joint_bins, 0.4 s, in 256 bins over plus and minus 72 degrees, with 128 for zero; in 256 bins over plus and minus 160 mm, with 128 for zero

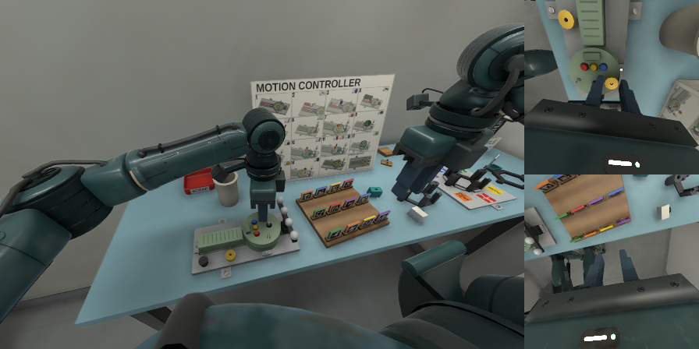R joints 118 95 -85 133 -68 115 -131, 251 -369 174, -1 -1 -100, -10 -99 1, 28. L joints 84 -6 -79 86 84 -101 162, 369 -118 68, -1 0 -100, 95 -32 -1, 28. Torso joints 256. Base. Head -19 40. Camera 110 -27 413, 72 -25 -64, -32 -95 0

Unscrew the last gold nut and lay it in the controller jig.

128 128 128 128 128 128 128 66 131 128 125 128 131 131 45 66 128 128 128 128 128 128
